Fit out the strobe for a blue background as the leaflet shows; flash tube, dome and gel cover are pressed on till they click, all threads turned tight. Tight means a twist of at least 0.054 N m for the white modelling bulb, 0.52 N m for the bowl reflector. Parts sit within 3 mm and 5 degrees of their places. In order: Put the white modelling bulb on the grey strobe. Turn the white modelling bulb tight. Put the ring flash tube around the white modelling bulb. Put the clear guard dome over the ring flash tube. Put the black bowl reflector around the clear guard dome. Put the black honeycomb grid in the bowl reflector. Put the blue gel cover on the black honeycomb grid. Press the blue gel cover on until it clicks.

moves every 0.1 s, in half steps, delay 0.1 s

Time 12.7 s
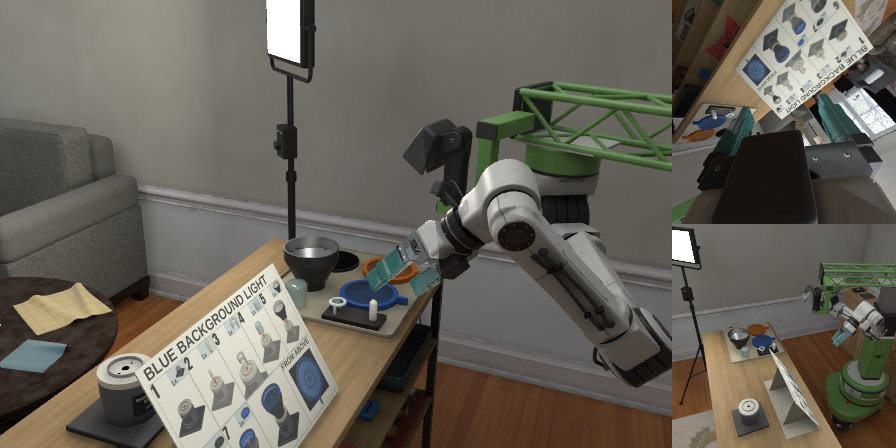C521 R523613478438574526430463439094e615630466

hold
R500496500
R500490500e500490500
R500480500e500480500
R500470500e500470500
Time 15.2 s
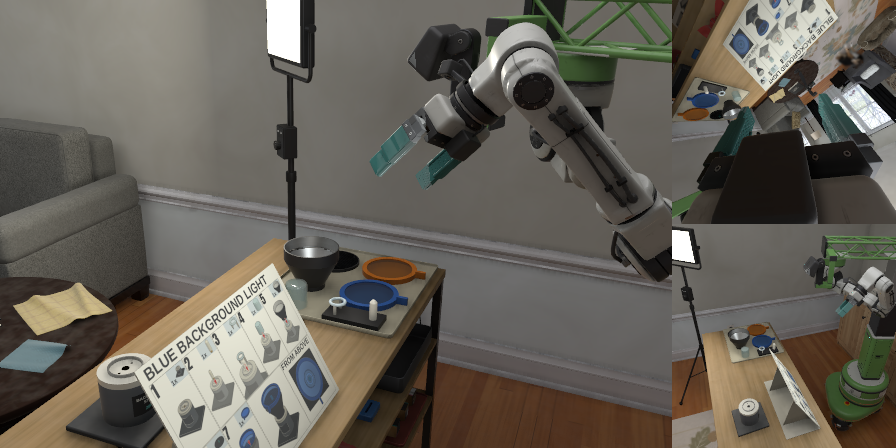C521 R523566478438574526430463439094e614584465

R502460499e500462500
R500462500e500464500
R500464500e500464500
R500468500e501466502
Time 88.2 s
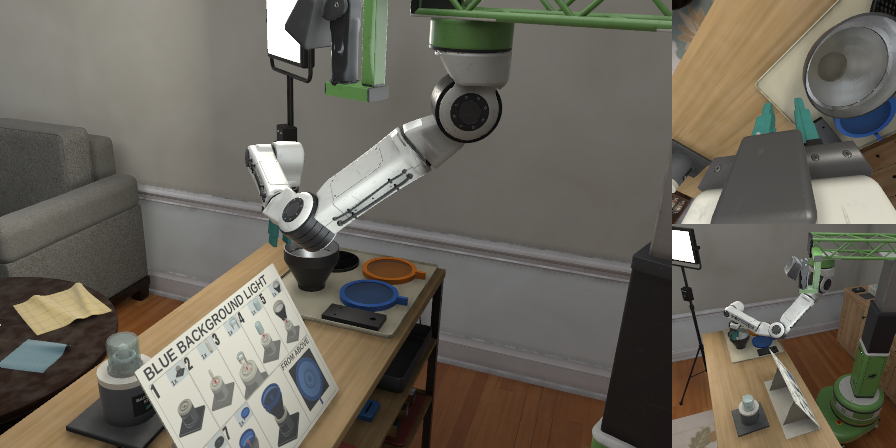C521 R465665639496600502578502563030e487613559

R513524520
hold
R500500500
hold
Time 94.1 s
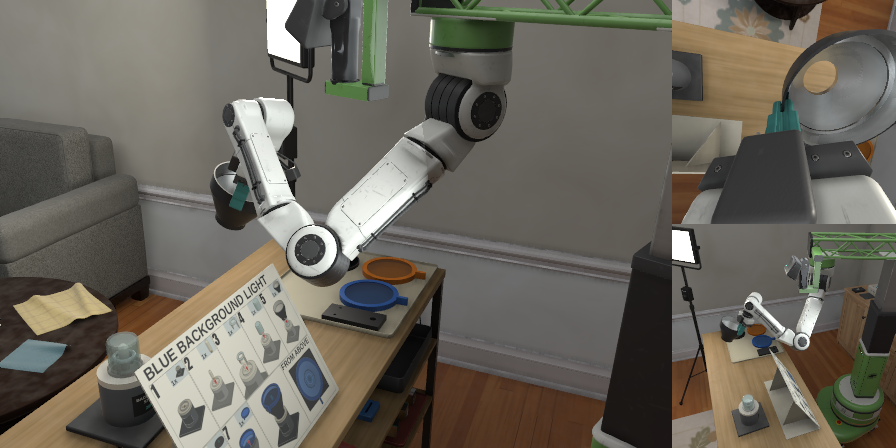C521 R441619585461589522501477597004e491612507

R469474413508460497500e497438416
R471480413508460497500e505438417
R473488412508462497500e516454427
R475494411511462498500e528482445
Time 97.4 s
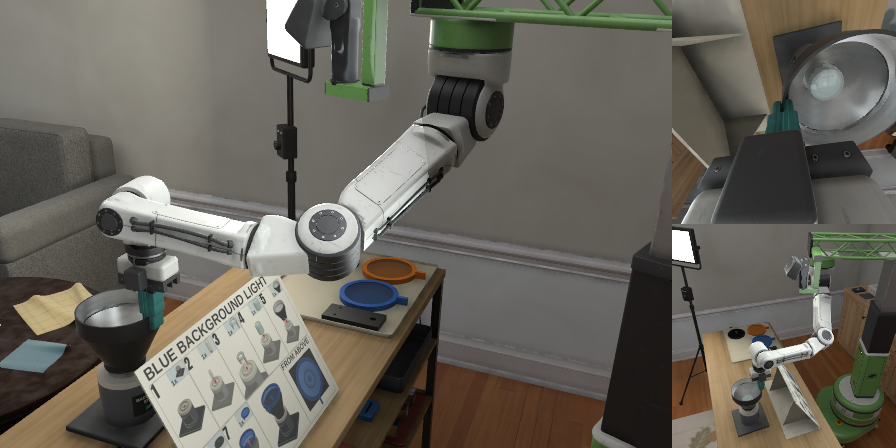C521 R419649506500600500406500534004e497596480

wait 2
R498498501499500498500
R494498502499500496500
R492498503498500494500
R492496503497500492500
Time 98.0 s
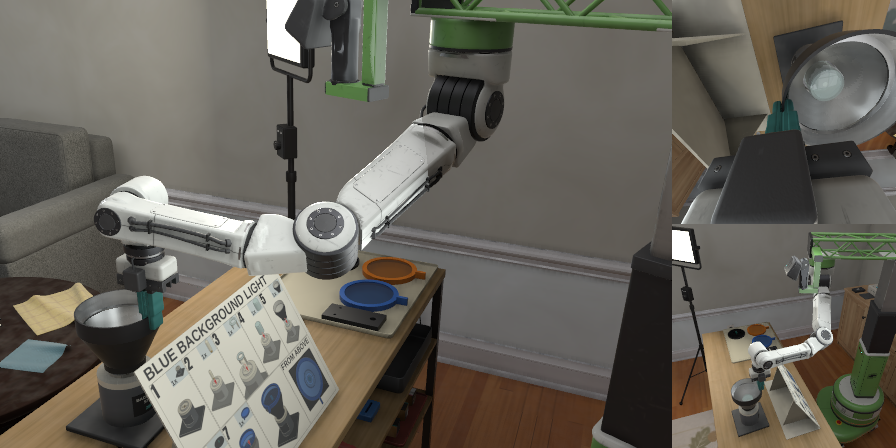C521 R418649506502600499406502534004e495594482

R495498503
R498500501
R503502501e498496497
R506502501
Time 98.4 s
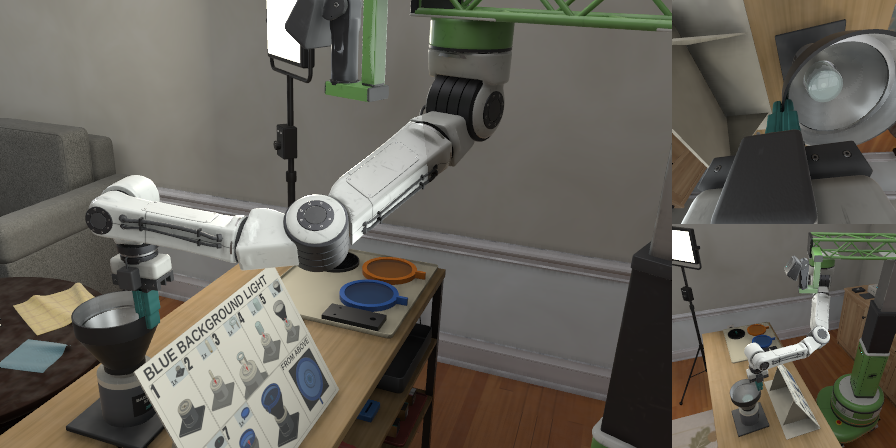C521 R417649506505600498406506534004e493593483

R504502499
R502502496
R501502494500500500500
R502502496501500502500
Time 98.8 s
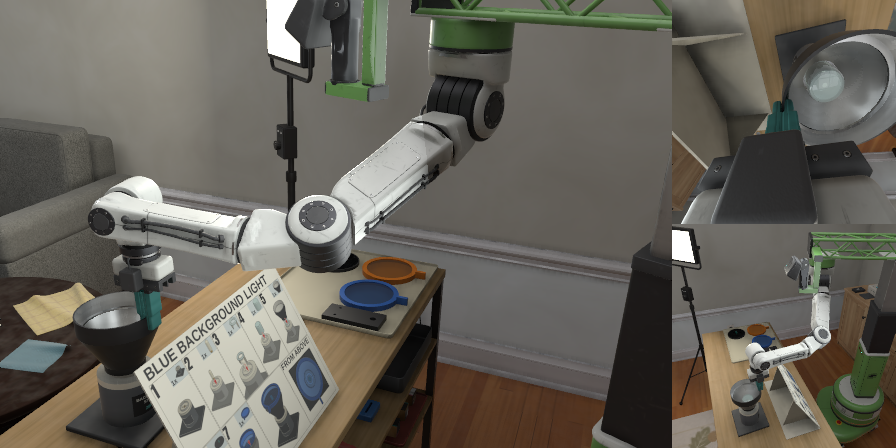C521 R417649506504600498406505535004e494593482

R503502501
R504500502502500503500
R506502501501500504500
R504504499501500504500
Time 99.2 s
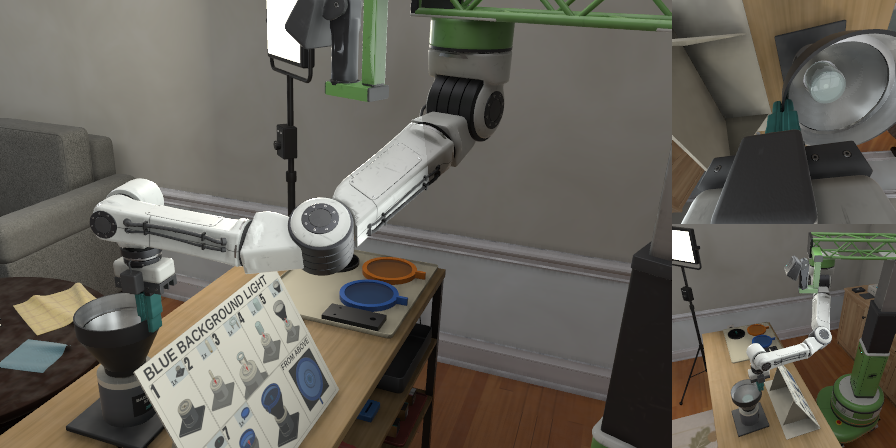C521 R418650506503600499406503534004e495594481

R504506499502500503500
R502506499
R502506499
R500498500
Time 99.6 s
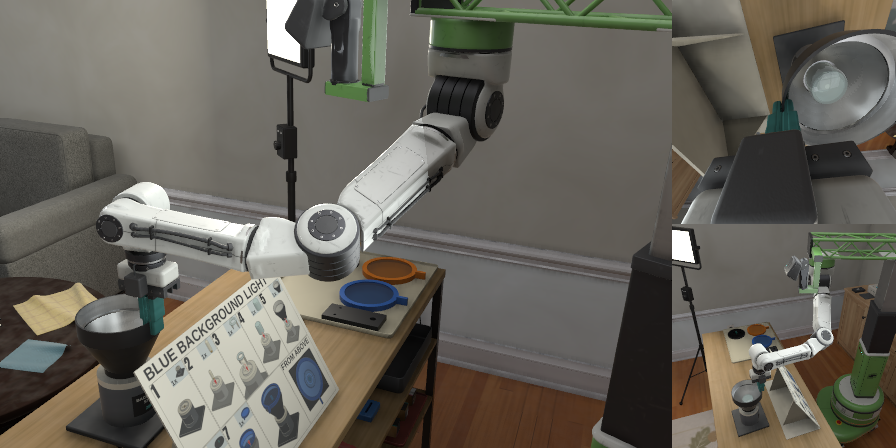C521 R419652505500600500406500534004e497596480

hold
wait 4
R496498491500518500500
R491498479500538500500
R486498471500552500500
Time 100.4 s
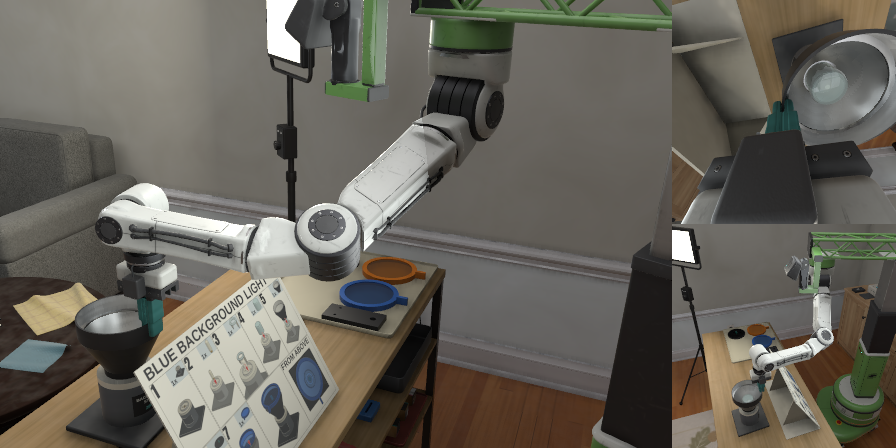C521 R418652504500600500409500542004e497596480

R480498470500558500500
R476498471500562500500
R471498474500564500500
R468498478500564500500e475470509
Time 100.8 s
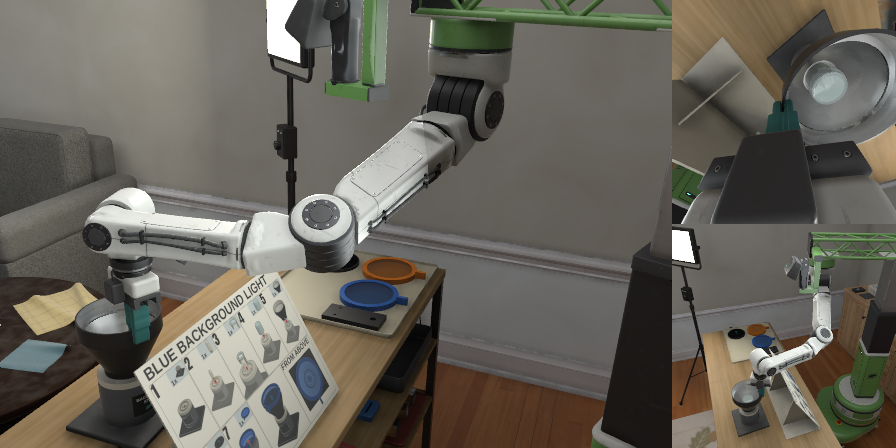C521 R413652498500600500435500576004e495592480

R468498481500560500500
R470498487500552500500
R474498491500546500500
R477498494500538500500
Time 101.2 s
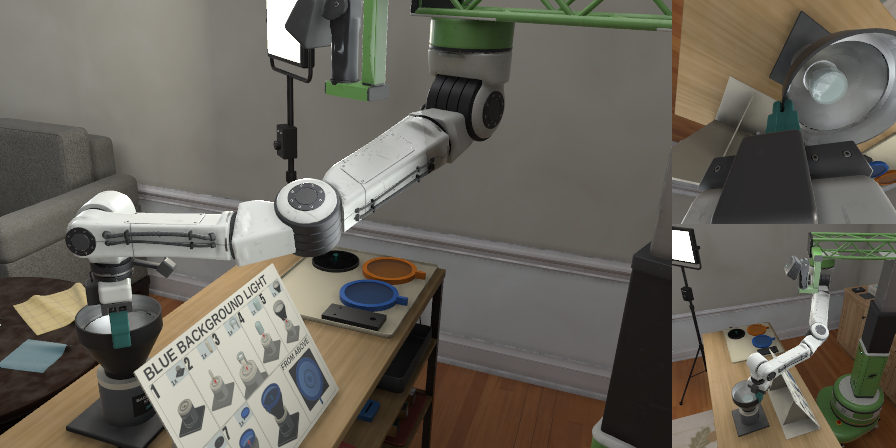C521 R407652494500600500470500595004e490587483

R481498496500530500500
R487498499500522500500
R492498498500514500500
R493498500498510501500
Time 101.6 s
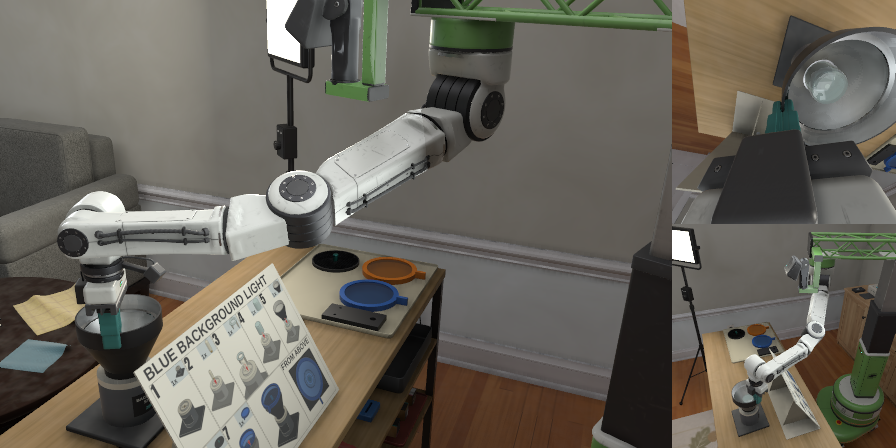C521 R404652493500600500487500599004e486585486

hold
hold
R500498500500500500500
hold
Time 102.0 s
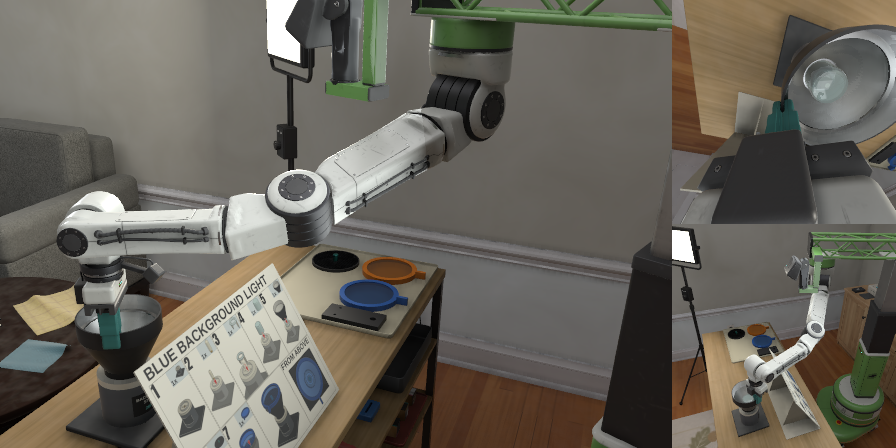C521 R404652493500600500488500599004e486584486

hold
hold
R500498500500500500500
hold
hold
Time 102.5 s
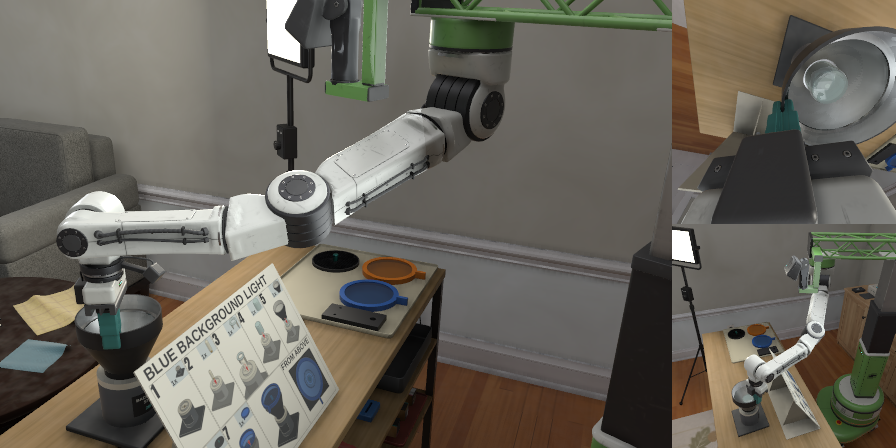C521 R404652493500600500487500599004e486585486

hold
R500498500500502500516
R500500500
hold
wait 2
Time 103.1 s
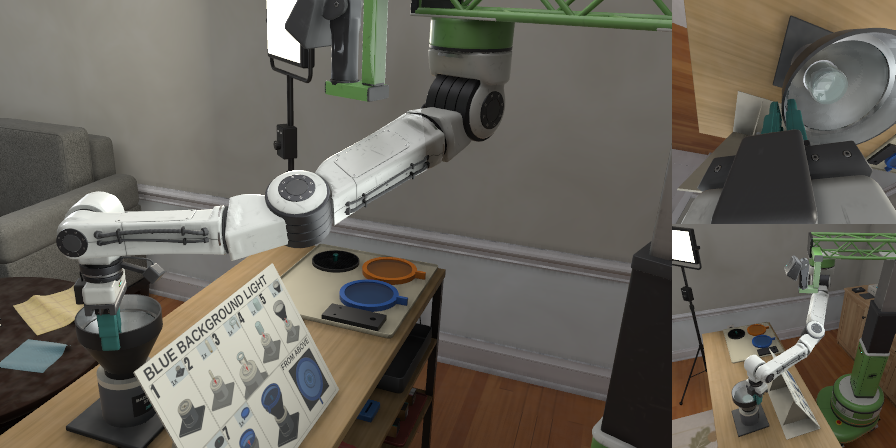C521 R404652493500600500487500599016e486585486

hold
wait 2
R497472499499506503500
R496446505499508503518
R503430534502506506500
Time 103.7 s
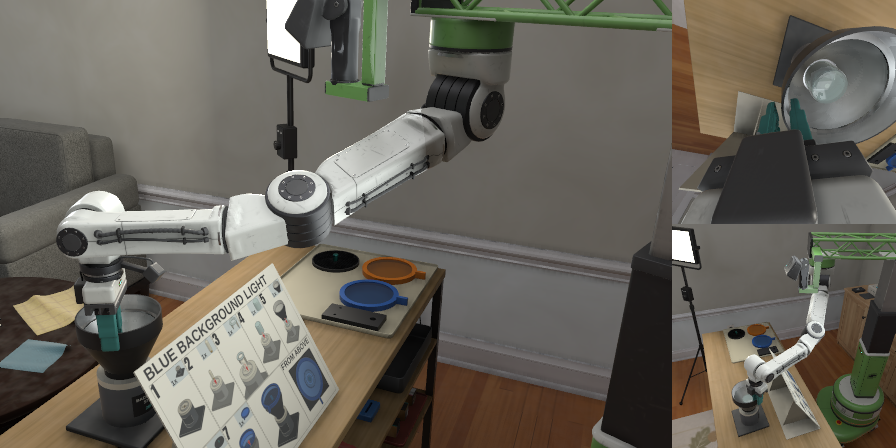C521 R404650493500600500489500599020e486584486

R512436569502504513500
R520456595499504524500e537520468
R525476606499506534500e543536471
R526490615496512541500e542544480
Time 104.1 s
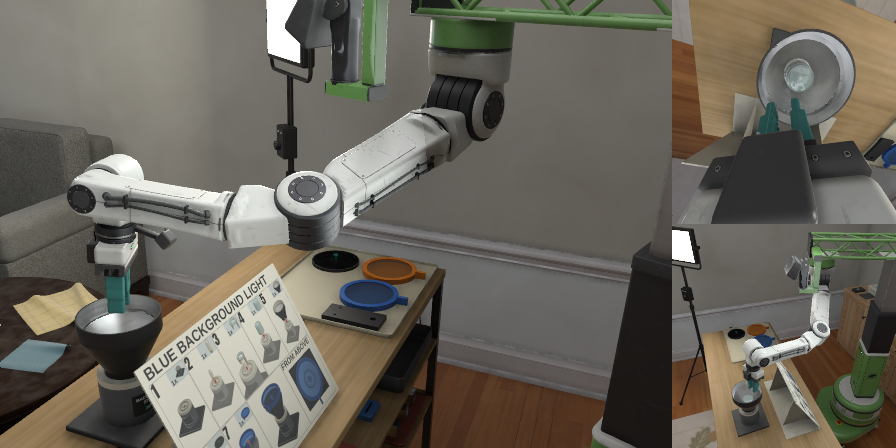C521 R406637508486599500494499600030e493586479

R528496621494514545500e535544491
R533500625496516537500e519538504
R537504624498518526500e504532517
R541510624500520514500e490526528
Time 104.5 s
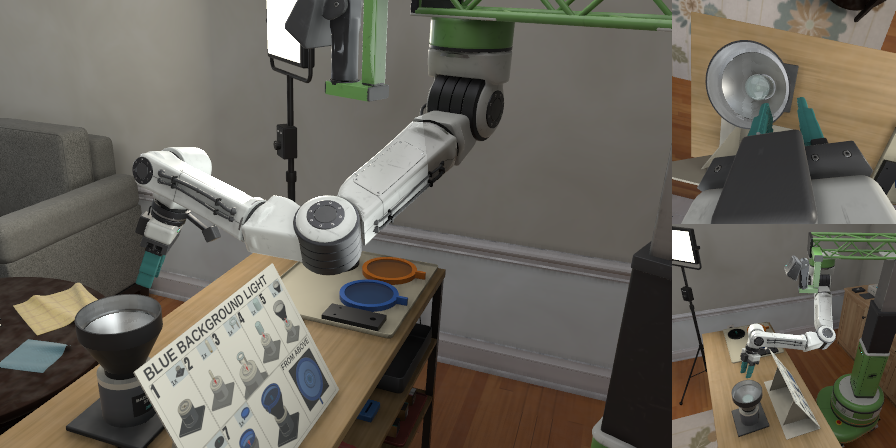C521 R412636533459591499504503600038e497594479

R544514624502520506500e479522538
R549516624502520499500e472520545
R550518623503522498500e471520550
R550518623503522498500e472520552
